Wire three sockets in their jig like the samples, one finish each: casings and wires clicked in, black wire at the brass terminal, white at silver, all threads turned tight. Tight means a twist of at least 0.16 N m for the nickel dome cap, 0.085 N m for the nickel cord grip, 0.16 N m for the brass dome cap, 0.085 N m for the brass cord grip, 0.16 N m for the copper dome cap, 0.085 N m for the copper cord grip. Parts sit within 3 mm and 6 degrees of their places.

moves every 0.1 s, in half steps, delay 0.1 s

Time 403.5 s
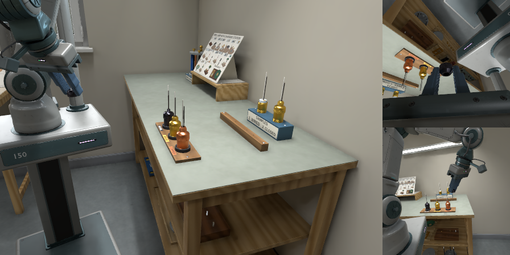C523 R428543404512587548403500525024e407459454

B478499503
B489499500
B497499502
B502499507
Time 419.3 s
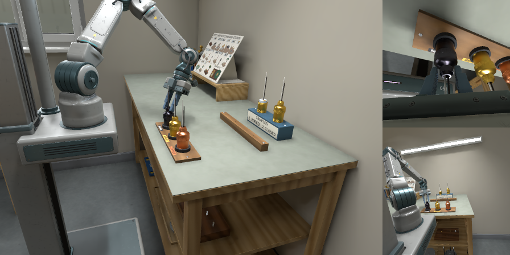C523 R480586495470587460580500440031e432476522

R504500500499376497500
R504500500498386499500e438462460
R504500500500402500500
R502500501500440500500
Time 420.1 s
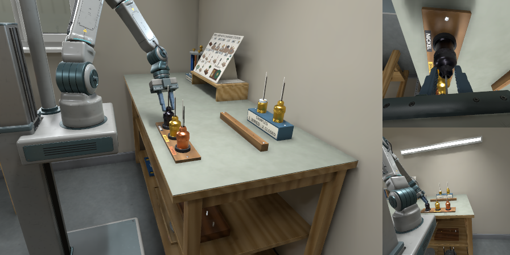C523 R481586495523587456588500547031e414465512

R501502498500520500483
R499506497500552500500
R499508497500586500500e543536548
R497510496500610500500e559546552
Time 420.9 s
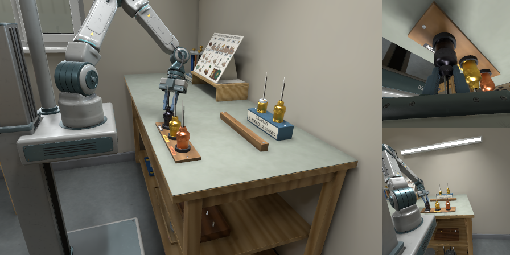C523 R481586494483587453593499464024e429475523

R496510503502628501500e572528493
R498510504500628500500e560518485
R498510504500624500500e547510480
R500510504500618500500e535502478
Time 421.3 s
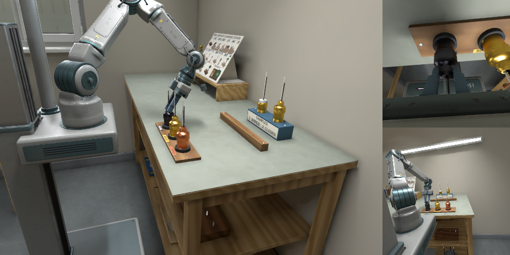C523 R480586495452587485531500405024e443480521

R501506503
R500502500498490499500
R499500497498422499510
R500498496499388497506e463498523
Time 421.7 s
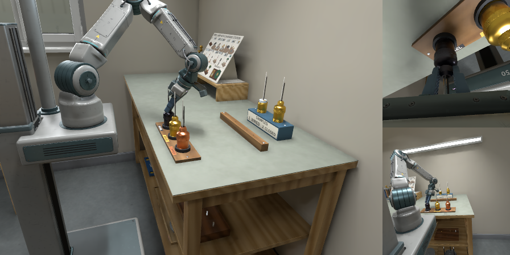C523 R480586496451586512476501403024e447480518

R501498494501378498500
R502498496499374497500
R503498495498374499500e432476509
R505500496498374499500
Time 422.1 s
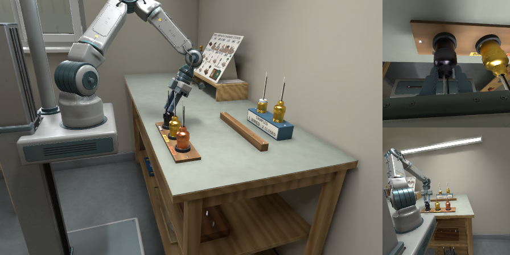C523 R480586495456587478545500411030e438478522

R504500497500374500500
R505500498500374500500e425458471
R505500498501380498500
R504500502499390497500
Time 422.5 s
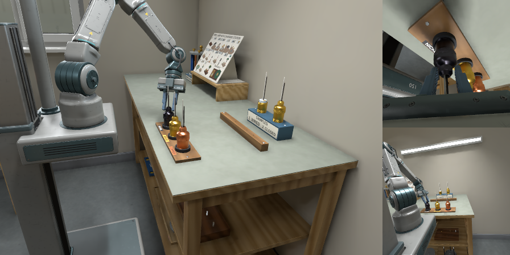C523 R481586494495587450600500490030e423471519

R504502502500438500483
R500506500500512500500
R501510498500576500500e538534543
R498510499500610500500e558548553
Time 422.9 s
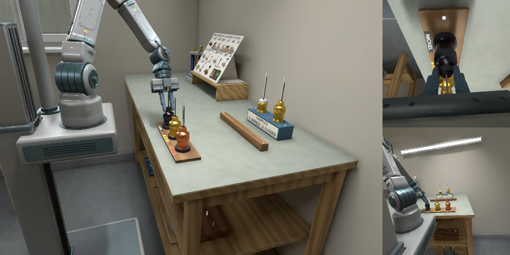C523 R481586494516587453595500532024e417466514

R496510498500624500500e572550548
R496512500500630500500e580548533
R496512503500630500500e581542518
R496512503500630500500e577536505
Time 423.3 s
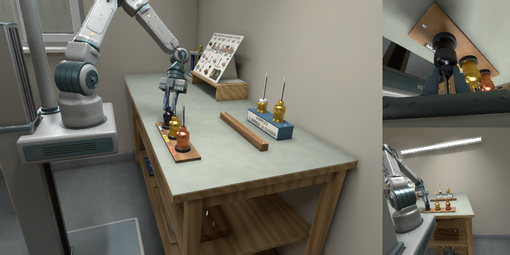C523 R481586494483586453594500465024e429475522

R498510504500630500500e571528495
R497510505501632498500e560518485
R499510506501626498500e549510481
R500510504500620500500e537502477
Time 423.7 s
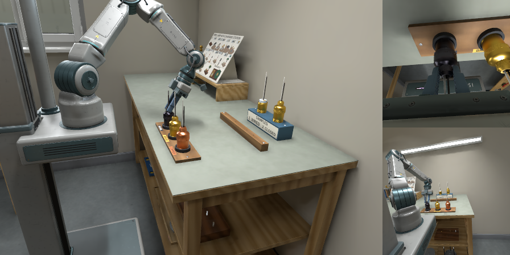C523 R480586495451586489521500402024e443480521

R503508504e521502486
R502504501500492500500e498502504
R501500498499424497510e479502518
R502498496499390497507
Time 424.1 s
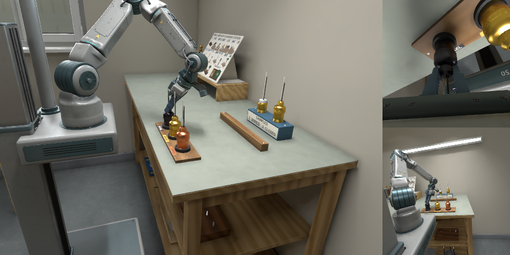C523 R480586495451586512477501403024e447480518

R502498496499378497500e450492521
R502498496498374499500
R502500496498374499500
R505500496500374500500e429468496
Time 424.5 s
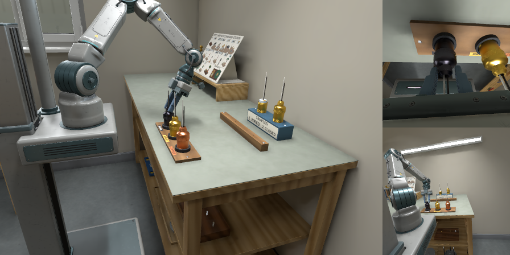C523 R480586495456587478545500411031e437478522

R505500496500374500500
R505500498498374499500
R504500500501380498500e432460461
R504500500500390500500
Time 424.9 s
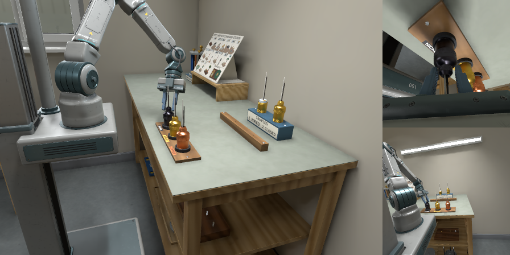C523 R481586494495587450600500490031e423471519

R502502501500438500483
R502506501500512500500
R501508498500576500500
R498510499500610500500
